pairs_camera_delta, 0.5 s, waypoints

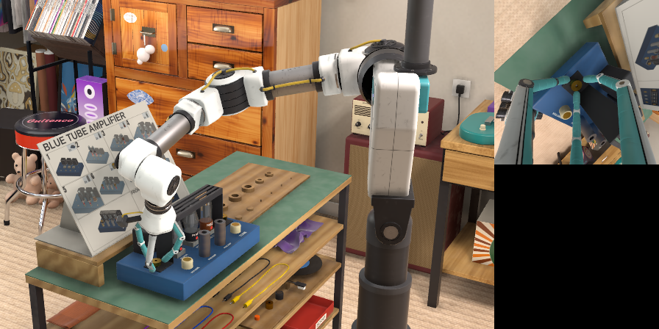R -220 230 1912, -11 69 72, 19 -69 70, 32, tips 0 -23 199, 20 11 199, -19 11 199. Base. Camera 992, 1 -93 -37

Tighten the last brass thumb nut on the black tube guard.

position x=+0 y=+0 z=+0 rotation rx=+1.2 ry=-11.7 rz=-10.1 grip=+1 thumb thumb_x=+0 thumb_y=-1 thumb_z=+1 index index_x=-1 index_y=+0 index_z=+0 middle middle_x=+1 middle_y=+0 middle_z=+0 | base forward=+0 left=+0 turn_left=+0.0
